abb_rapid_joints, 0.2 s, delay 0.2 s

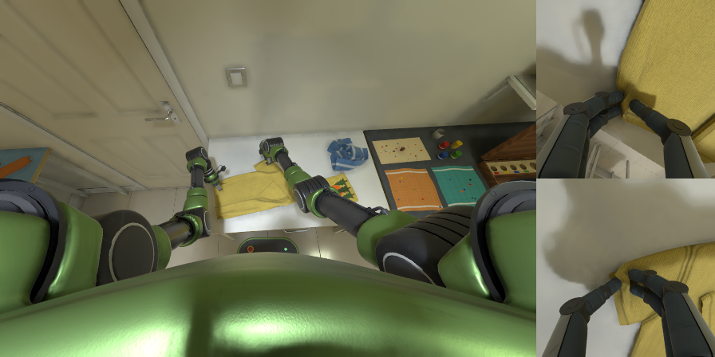R joints -21 29 42 11 -34 162, 623 4 799, -3 -2 -100, -85 -53 4, 10, tips 0 -14 145, 12 13 147, -12 13 147. L joints 13 12 68 16 -114 27, 463 283 798, 2 2 -100, -79 -61 -3, 9, tips 0 14 145, 12 -12 147, -12 -13 147. Torso joints 742. Base. Head 0 66. Camera 93 1 1725, 41 0 -91, 0 -100 0
T_ROB_R: MoveAbsJ [-21.5,28.8,41.9,11.2,-33.8,162.5], vmax, fine, tool0;
T_ROB_R: g_MoveTo 9.9;
T_ROB_R: Set_thumb [0.0,-14.4,145.4];
T_ROB_R: Set_index [11.5,12.8,146.8];
T_ROB_R: Set_middle [-11.5,12.6,146.7];
T_ROB_L: MoveAbsJ [13.0,11.8,67.5,16.1,-114.0,26.6], vmax, fine, tool0;
T_ROB_L: g_MoveTo 8.8;
T_ROB_L: Set_thumb [0.0,13.6,145.1];
T_ROB_L: Set_index [11.5,-12.1,146.6];
T_ROB_L: Set_middle [-11.5,-12.6,146.7];
Set_torso [742.2];
Set_base [0.0,0.0,0.0];
Set_head [-0.1,66.0];

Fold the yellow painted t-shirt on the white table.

T_ROB_R: MoveAbsJ [-21.3,27.6,43.6,11.0,-34.8,162.6], vmax, fine, tool0;
T_ROB_R: g_MoveTo 0.0;
T_ROB_R: Set_thumb [0.0,-7.0,145.3];
T_ROB_R: Set_index [11.5,4.3,146.9];
T_ROB_R: Set_middle [-11.5,4.9,146.7];
T_ROB_L: MoveAbsJ [12.7,11.0,68.4,16.3,-113.9,26.9], vmax, fine, tool0;
T_ROB_L: g_MoveTo 0.0;
T_ROB_L: Set_thumb [0.0,7.5,146.1];
T_ROB_L: Set_index [11.5,-4.7,146.8];
T_ROB_L: Set_middle [-11.5,-5.0,146.8];
Set_base [0.0,0.2,0.0];
